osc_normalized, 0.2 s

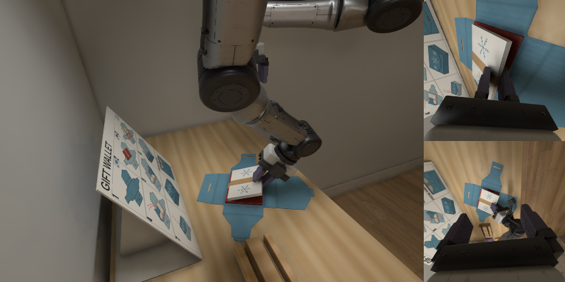R 510 70 301, 0 0 -100, 0 -100 0, 94. L 376 93 45, 30 54 -79, -38 -69 -62, 18. Base. Camera -153 372 516, 84 -23 -49, -31 -95 -9

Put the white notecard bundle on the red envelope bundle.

[0.000, 0.000, 0.000, 0.000, 0.000, 0.000, -1.00, -0.005, -0.014, -0.034, 0.005, -0.004, 0.002, 0.39, 0.000, 0.000, 0.000]
